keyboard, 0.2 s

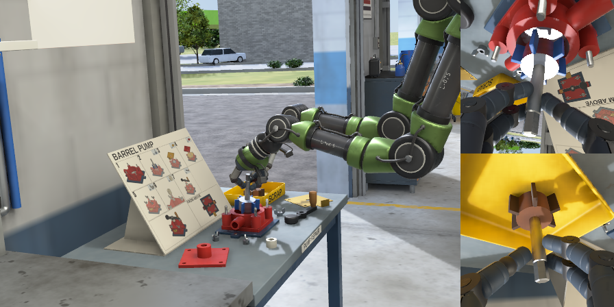R 59 455 1982, -52 81 -26, 35 -8 -93, 12, tips 0 -15 144, 12 14 146, -12 15 147. L 24 414 1668, -15 76 64, -96 3 -26, 3, tips 0 10 144, 12 -12 145, -12 -7 145. Camera 546, -1 19 98, 100 6 0

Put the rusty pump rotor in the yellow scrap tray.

R> d11 r15 w4 z18 thumb 0 -3 1 index 0 5 0 middle 0 8 0 L> d1 f2 s2 x3
